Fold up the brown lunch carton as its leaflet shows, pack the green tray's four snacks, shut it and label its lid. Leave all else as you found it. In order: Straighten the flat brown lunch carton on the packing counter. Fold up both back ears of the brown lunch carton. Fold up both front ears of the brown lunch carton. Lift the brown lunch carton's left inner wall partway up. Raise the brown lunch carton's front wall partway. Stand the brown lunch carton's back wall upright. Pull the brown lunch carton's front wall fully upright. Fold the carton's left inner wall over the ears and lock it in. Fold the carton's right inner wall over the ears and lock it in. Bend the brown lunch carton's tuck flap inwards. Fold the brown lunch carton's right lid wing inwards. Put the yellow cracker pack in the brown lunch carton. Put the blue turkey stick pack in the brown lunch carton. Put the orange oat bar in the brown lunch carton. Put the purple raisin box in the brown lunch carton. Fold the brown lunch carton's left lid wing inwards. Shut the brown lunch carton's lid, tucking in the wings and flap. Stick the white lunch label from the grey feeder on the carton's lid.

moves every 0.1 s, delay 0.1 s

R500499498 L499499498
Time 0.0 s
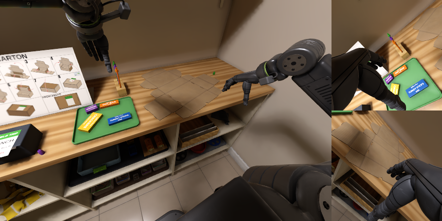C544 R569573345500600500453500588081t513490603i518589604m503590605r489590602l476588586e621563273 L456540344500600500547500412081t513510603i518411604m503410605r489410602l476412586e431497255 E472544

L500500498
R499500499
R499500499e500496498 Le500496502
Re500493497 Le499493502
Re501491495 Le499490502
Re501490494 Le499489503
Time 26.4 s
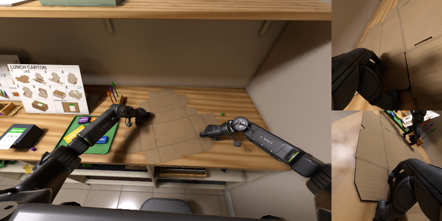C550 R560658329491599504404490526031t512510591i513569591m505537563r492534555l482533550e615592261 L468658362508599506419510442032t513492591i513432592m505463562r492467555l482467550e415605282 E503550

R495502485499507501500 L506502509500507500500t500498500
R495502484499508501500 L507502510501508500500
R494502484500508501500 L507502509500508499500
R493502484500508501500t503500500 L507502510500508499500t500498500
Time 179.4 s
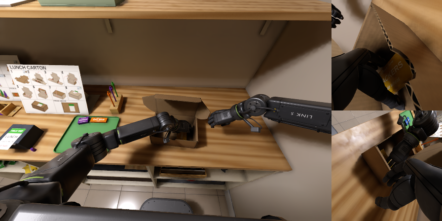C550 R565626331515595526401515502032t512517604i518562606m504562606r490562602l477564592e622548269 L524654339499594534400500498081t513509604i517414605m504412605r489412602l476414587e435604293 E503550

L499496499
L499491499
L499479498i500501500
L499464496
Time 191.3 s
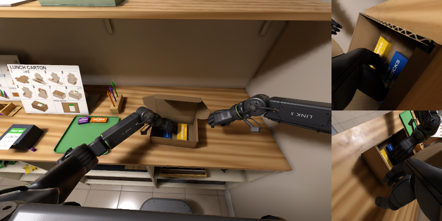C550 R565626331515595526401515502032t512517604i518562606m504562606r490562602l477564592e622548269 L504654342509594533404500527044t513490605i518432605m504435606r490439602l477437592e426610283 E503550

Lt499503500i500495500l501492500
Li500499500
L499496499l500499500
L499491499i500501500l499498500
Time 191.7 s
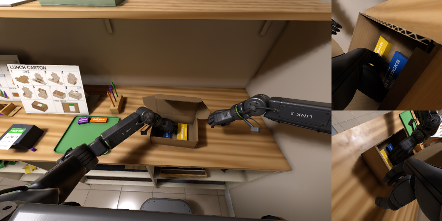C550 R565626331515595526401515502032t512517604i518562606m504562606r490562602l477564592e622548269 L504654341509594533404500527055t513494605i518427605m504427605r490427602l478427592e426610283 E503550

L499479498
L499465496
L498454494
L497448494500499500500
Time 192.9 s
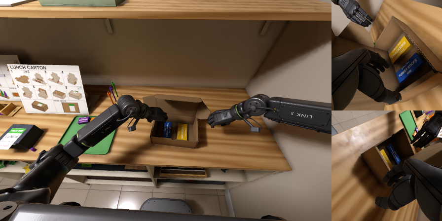C550 R565625331515595526401515502032t512517604i518562606m504562606r490562602l477564592e622548269 L488628339497594534400500490054t512494605i518427605m504427605r490427602l477425592e409604278 E503550

L465498500500478500500
L464498501500477500500
L463499502500477500500e483496483
L462500502500478501500e483495484
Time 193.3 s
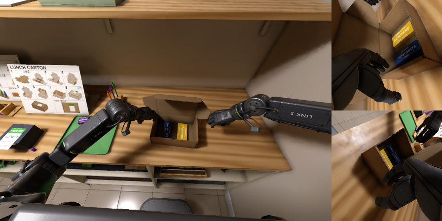C550 R565626331515595526401515502032t512517604i518562606m504562606r490562602l477564592e622548269 L475627339488594531407500464054t512494605i518427605m504427605r490427602l477425592e403604271 E503550

L460500504500478501500e484495484
L458500505500478501500
L456501508501477500500e492502483
L454502510501477500500e501511481
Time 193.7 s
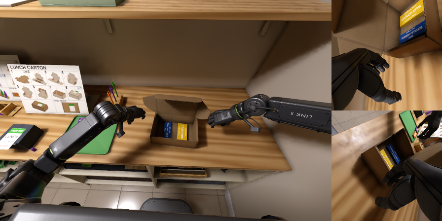C550 R565626331515595526401515502032t512517604i518562606m504562606r490562602l477564592e622548269 L461628341480594527420500440054t512494605i518427605m504427605r490427602l477425592e398603265 E503550

L451503512500477501500e507516482
L448503514500478501500e511517484
L446504515500478501500e512515488
L444505516500477501500e513514492
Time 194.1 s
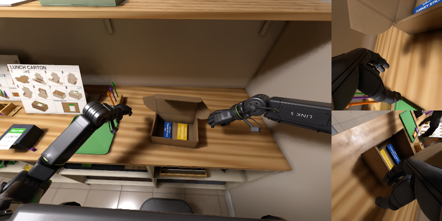C550 R565625331515595526401515502032t512517604i518562606m504562606r490562602l477564592e622548269 L443629346473594520440500420054t512494605i518427605m504427605r490427602l477425592e401608259 E503550

L444505517500477501500e513512497
L444505517500477501500e514511502
L444505518500477501500e515510506
L444505518500477501500e516508511
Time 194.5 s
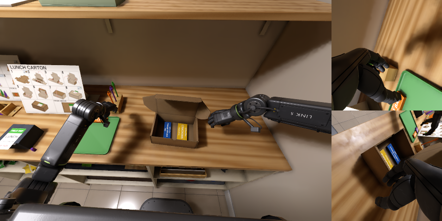C550 R565626331515595526401515502032t512517604i518562606m504562606r490562602l477564592e622548269 L423631351468594512464500407054t512494605i518427605m504427605r490427602l477425592e405611258 E503550

L445505518500478501500e517506515
L444504518500479500500e514502518
L453503514500483500500
L471501508
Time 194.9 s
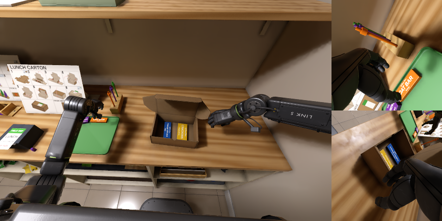C550 R565626331515595526401515502032t512517604i518562606m504562606r490562602l477564592e622548269 L403632358467594502490499400054t512494605i518427605m504427605r490427602l477425592e409612263 E503550

hold
hold
L501499499501500500500
hold
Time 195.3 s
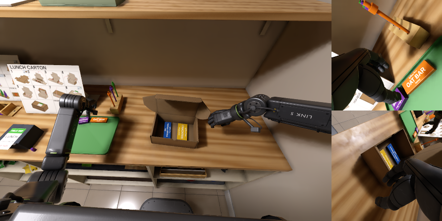C550 R565626331515595526401515502032t512517604i518562606m504562606r490562602l477564592e622548269 L398633359466594501496499400054t512494605i518427605m504427605r490427602l477425592e409612264 E503550

hold
L502515499500503501500t500497500i500502500m500501500r500502500l500502500
L503530499501506502500t501484499i500509500m500505500
L503540498501508502500t500496500i500502500m500501500e501505489
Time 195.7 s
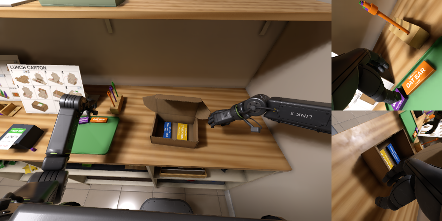C550 R565626331515595526401515502032t512517604i518562606m504562606r490562602l477564592e622548269 L398635359466594502494500400052t512493605i518428605m504428605r490428602l477426592e410613263 E503550

L502539498501509501500t500502500m500501500
L500530498
L500520499i500498500
L500512499500501500500
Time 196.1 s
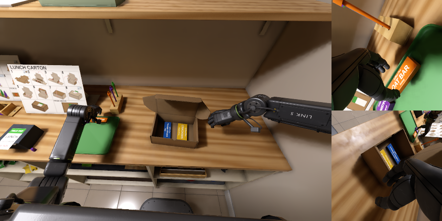C550 R565626331515595526401515502032t512517604i518562606m504562606r490562602l477564592e622548269 L399648359465594505486500401049t512491605i518430605m504430605r490429602l477427592e410614260 E503550

L500509499
L500508498
L500506496
L499504494
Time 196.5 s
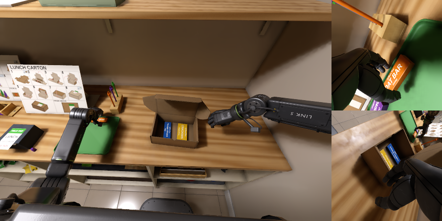C550 R565626331515595526401515502032t512517604i518562606m504562606r490562602l477564592e622548269 L399652359465594506485500401050t512492605i518429605m504430605r490429602l477427592e411615259 E503550

L499504492
L498505492
L498507493i501504500e504505496
L498508492i501507501e507506496
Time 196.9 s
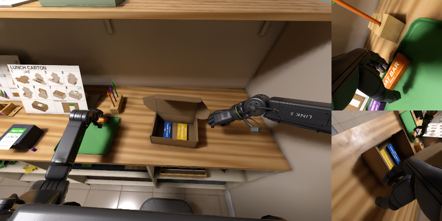C550 R565626331515595526401515502032t512517604i518562606m504562606r490562602l477564592e622548269 L398652357465594507485501401053t512492605i517424605m504430605r490429602l477427592e411616257 E503550

L498508491i501509501e509507496
L498508493i502512501
Li502515501
Li502517500
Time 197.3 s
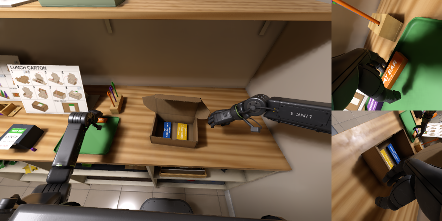C550 R565626332515595526401515502032t512517604i518562606m504562606r490562602l477564592e622548269 L398653356465593508485503401055t512492605i516420605m504429605r490429602l477427592e412618256 E503550

Li502518500
Li502520500
Li501501500
Li501496501
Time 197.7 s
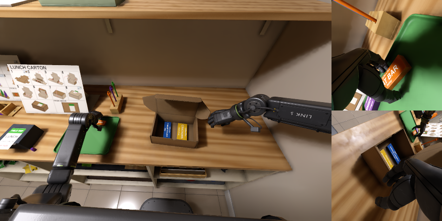C550 R565626331515595526401515502032t512517604i518562606m504562606r490562602l477564592e622548269 L398654355465594506485501401047t512492605i518437605m504430605r490429602l477427592e413617256 E503550

Lt500496500i500505501m500505500r500505500l500505500
Li500504501
Lt500496500i500506500m500505500r500505500l500505500
Lt500495500i500508500m500505500r500505500l500505500
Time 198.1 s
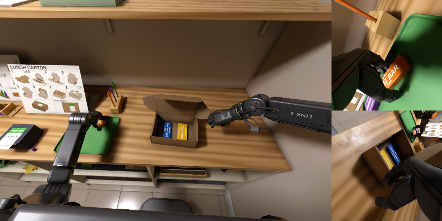C550 R565626331515595526401515502032t512517604i518562606m504562606r490562602l477564592e622548269 L398654355465594506485501401041t513489605i517437606m504434606r490433602l477432592e413617256 E503550

Li500508500m500505500r500505500l500505500
Lt500495500i500508500m500505500r500505500l500505500
Lt500495500i500510499m500505500r500505500l500505500
Lt500495500m500506500r500505500l500505500
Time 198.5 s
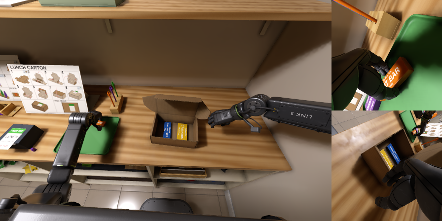C550 R565626331515595526401515502032t512517604i518562606m504562606r490562602l477564592e622548269 L398654355465594506485501401032t513485605i517442607m504439606r490439602l477437592e413617256 E503550

Lt500500499i500504499m500506500r500505500l500505500
Lm500506500r500505500l500505500
Lt500494499i500507498m500501499r500508500l500508500
Lt501488499i500509498r500508500l500508500
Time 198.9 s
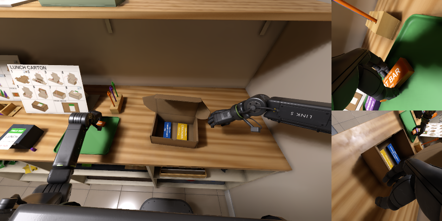C550 R565626331515595526401515502032t512517604i518562606m504562606r490562602l477564592e622548269 L398654355465594506485501401030t512487604i517445606m504445606r490445602l477443592e413617256 E503550

Lt501483498i500510498m500500499
Lt501483497m500502499r500503499
L499498498i500510497r500504498
L499492498t501485497
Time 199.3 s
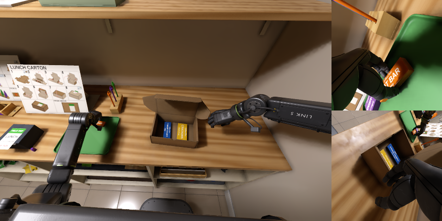C550 R565626331515595526401515502032t512517604i518562606m504562606r490562602l477564592e622548269 L398654355465594506485501401027t513484605i517445606m504444605r490448603l477450592e413617256 E503550

L500480499i500511497
L502466499t500489498i500509498m500501500r500503499
L511460496500504500500
L526462492500509500500
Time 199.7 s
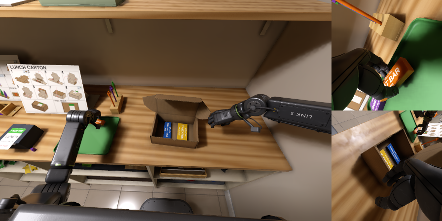C550 R565626331515595526401515502032t512517604i518562606m504562606r490562602l477564592e622548269 L399647355465594506485500401027t512484605i518445607m504443605r489452602l477450592e412616256 E503550

L542471489500514500500t501488498i500510497m500503499
L553480486500518500500t501487498i500511497e499501494
L559487485500520500500t501486497
L561489484499521500500
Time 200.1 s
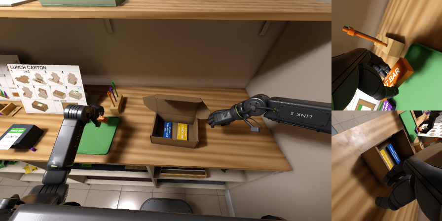C550 R565626331515595526401515502032t512517604i518562606m504562606r490562602l477564592e622548269 L413637351466593512468500405027t512484605i518445607m504443605r489451602l477450592e411617254 E503550

L562490484499522499500
L562490484499522499500
L561490484500522499500e506502505
L561489484500521500500e499497509
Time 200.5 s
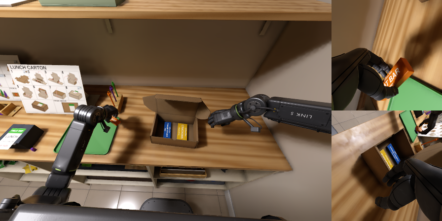C550 R565626331515595526401515502032t512517604i518562606m504562606r490562602l477564592e622548269 L435633347470593519445500417027t512484605i519445607m504443605r489451602l477450592e413618254 E503550

L561490485500521499500e496494514
L561491486499522499500e495491520
L561494488499523499500t503486498e498491523
L560496490499523499500e505493525
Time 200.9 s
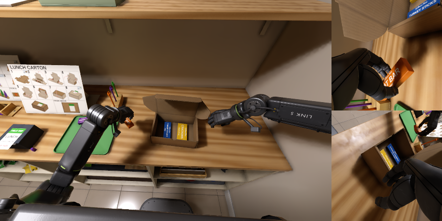C550 R565625331515595526401515502032t512517604i518562606m504562606r490562602l477564592e622548269 L457630342476593526425499433027t512484605i519445607m504443605r489451602l477450592e412616260 E503550

L559498492500523499500e506492528
L558499493500522499500e512494529
L557500495500523499500e513492532
L556502497499523499500t501486497i498512496e516491533
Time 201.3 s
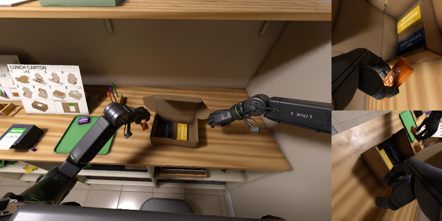C550 R565626331515595526401515502032t512517604i518562606m504562606r490562602l477564592e622548269 L477629340483593531410499456027t513484605i519445607m504443605r489451602l477450592e415613270 E503550

L555503498500523500500e521492531
L555503498500522500500e526494529
L555503498500522499500e526490531
L555503498500523499500e528489531
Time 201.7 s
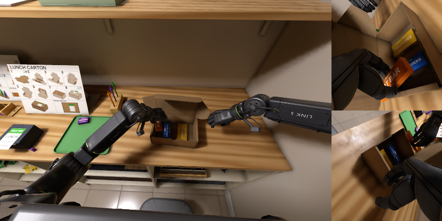C550 R565626331515595526401515502032t512517604i518562606m504562606r490562602l477564592e622548269 L497630339492594534402498482027t513484605i517445606m504444605r489451602l477450592e423611280 E503550

L555503499500523499500e533489529
L555503499500523499500
L545502499500518499500
L527500498500511499500
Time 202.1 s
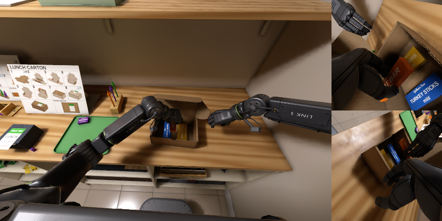C550 R565625331515595526401515502032t512517604i518562606m504562606r490562602l477564592e622548269 L517632339502594535400499509027t513484605i517445606m504444605r489451602l477450592e435607289 E503550

hold
L501499498t501487497i500510497
Lt501489498i500509497m500502499
hold
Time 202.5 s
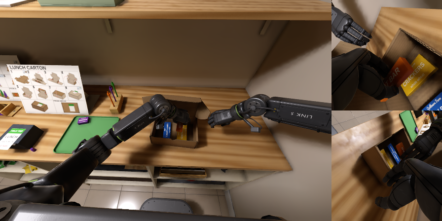C550 R565625331515595526401515502032t512517604i518562606m504562606r490562602l477564592e622548269 L521632339504594534401499515027t513484605i517445606m504444605r489451602l477450592e437607290 E503550

L501507500500498500500t500489498
L503521501500495500500i500509498
L505532501500492500500
L505537501500491500500
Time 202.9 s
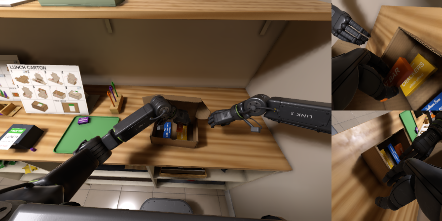C550 R565626331515595526401515502032t512517604i518562606m504562606r490562602l477564592e622548269 L522636340503594534401499512027t512484605i517445606m504444605r489451602l477450592e438609288 E503550

L504534500500492500500t501487498i500510497
L502527499501494500500t502486498i500511497
L501520499t502485497
L500514499i499511497
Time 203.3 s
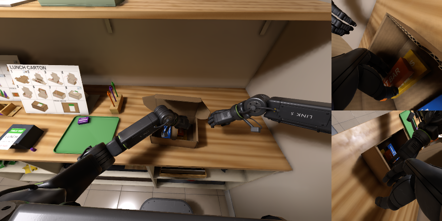C550 R565626331515595526401515502032t512517604i518562606m504562606r490562602l477564592e622548269 L524648340500594534400499503027t512484605i518445606m504443605r489451602l477450592e441613284 E503550

L499510499t501489498i499509497m500502500
hold
Lt502488498
Lt502486497i500510497
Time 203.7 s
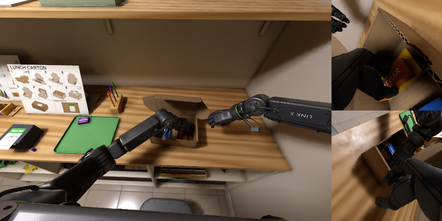C550 R565626331515595526401515502032t512517604i518562606m504562606r490562602l477564592e622548269 L524650340500594535400499502027t512484605i517445606m504444605r489452602l477450592e441613284 E503550

Lt502485497i500511497m500503499
hold
Lt501492499i500505499m500501500
Lt500501500i499500500m500499500
Li500499500r500499500l500499500
Lt500501500i500498500m500498500r500498500l500498500
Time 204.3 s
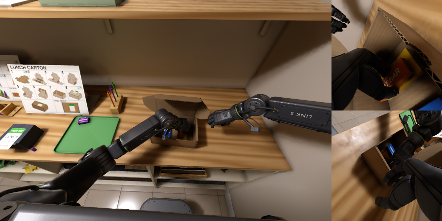C550 R565626331515595526401515502032t512517604i518562606m504562606r490562602l477564592e622548269 L524650340500594535400500502029t512486605i517445606m504443605r489452601l477450592e441613284 E503550

Lt500501500i501497500m500497500r500496500l500497500
Lt500502500i500496500m500496500r500495500l500496500
Lt501506500i501487500m500492500r500487501l500491500
Lt501504500i501485500r500480501l498485500
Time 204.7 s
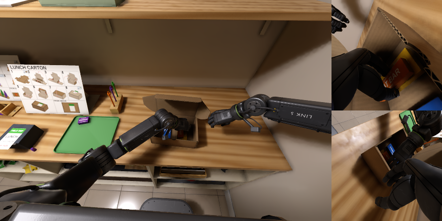C550 R565626331515595526401515502032t512517604i518562606m504562606r490562602l477564592e622548269 L524651340500594535400499502035t512489605i517443605m504439605r489448601l477445592e441613284 E503550

Lt501500500i501485500r500480501l499487500
Lt500497500i502488500l501492500
L500499499t500496500i502489500r500499500
L500494499r500504500l501499500
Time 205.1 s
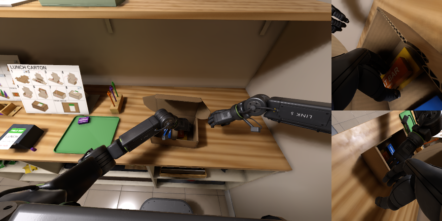C550 R565625331515595526401515502032t512517604i518562606m504562606r490562602l477564592e622548269 L524650340500594535400499502043t513489605i517433604m503434605r489429602l477432592e441613284 E503550

L500482498
L499466496i500501501
L495454494i499506501e492489512
L488450493i499507501
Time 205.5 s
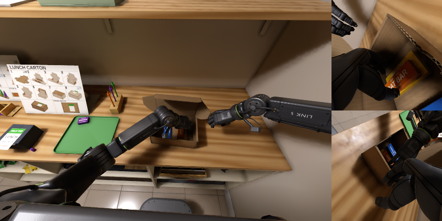C550 R564626331515595526401515502032t512517604i518562606m504562606r490562602l477564592e622548269 L524641339500594535400499502043t513487605i518429605m504434605r489433602l477432592e440612286 E503550

L475457495500499500500i499506500
L458472497499498500500
L444485499499498500500
L436493500500497500500
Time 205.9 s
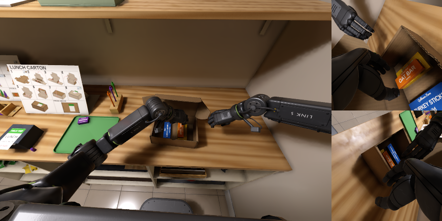C550 R564625331515595526401515502032t512517604i518562606m504562606r490562602l477564592e622548269 L512629338499594535400499501041t513487605i517434605m504434605r489433602l477432592e429609286 E503550

L434496500500497500500
L434497500500497500500
L434498500500497501500
L434499501500497501500e453482477
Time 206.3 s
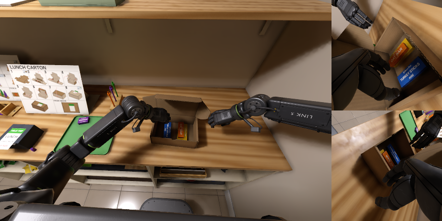C550 R565625331515595526401515502032t512517604i518562606m504562606r490562602l477564592e622548269 L489628338499594535400499497041t513487605i517434605m504434605r489433602l477432592e412606278 E503550

L434499502500497501500
L435499503500497500500
L435500505500496500500
L436500506501496500500
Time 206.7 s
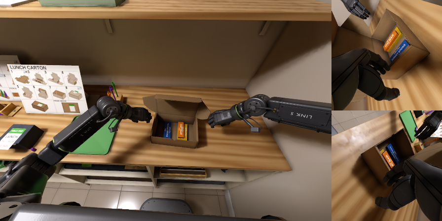C550 R565626331515595526401515502032t512517604i518562606m504562606r490562602l477564592e622548269 L466628340497594535400499493041t513487605i517434605m504434605r489433602l477432592e397599269 E503550

L436501508501496501500
L436502509501496501500
L437503511502496501500
L437503512502496501500
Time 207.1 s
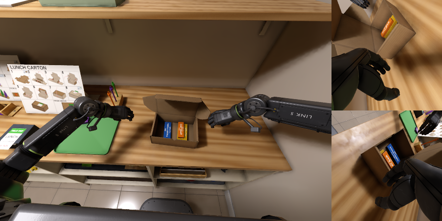C550 R565626331515595526401515502032t512517604i518562606m504562606r490562602l477564592e622548269 L444629343495593536401499489041t513487605i517434605m504434605r489433602l477432592e388591262 E503550

L438503512502495501500
L438503512502495501500
L438504511502495501500
L438504511502496501500
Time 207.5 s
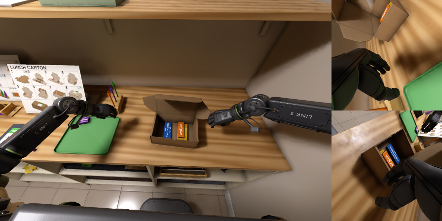C550 R565626331515595526401515502032t512517604i518562606m504562606r490562602l477564592e622548269 L421630348493592538401499483041t513487605i517434605m504434605r489433602l477432592e384586258 E503550

L438503512502496501500
L438503512502495501500
L438503512502495501500
L438504512502495501500
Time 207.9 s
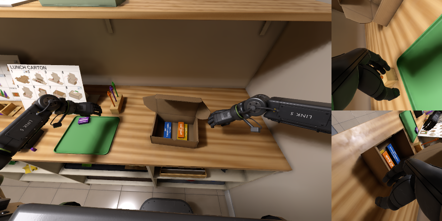C550 R565626331515595526401515502032t512517604i518562606m504562606r490562602l477564592e622548269 L399632352490591540402499478041t513487605i517434605m504434605r489433602l477432592e383585259 E503550

L438503512502495501500
L438503512502495501500
L451502509
L472501505501498501500
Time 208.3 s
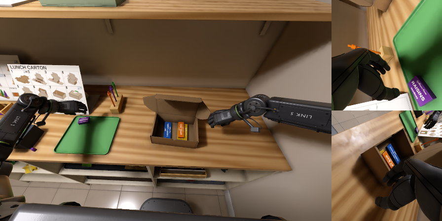C550 R565626331515595526401515502032t512517604i518562606m504562606r490562602l477564592e623548269 L377633357488590541404500473040t513487605i517435605m504434605r489433602l477432592e386584267 E503550

hold
hold
L501499499
hold
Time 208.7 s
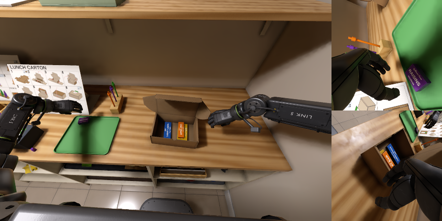C550 R565626331515595526401515502032t512517604i518562606m504562606r490562602l477564592e623548269 L375633357488590542404500472040t513487605i517435605m504434605r489433602l477432592e387584268 E503550

hold
hold
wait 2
L502498498
hold
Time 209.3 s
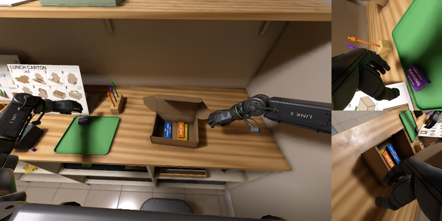C550 R565626331515595526401515502032t512517604i518562606m504562606r490562602l477564592e623548269 L375633357487590541404499472040t513487605i517435605m504434605r489433602l477432592e387584269 E503550

L502498498
hold
hold
hold
L501508499500501500500t500506500i500494500m500495500r500495500l500494500
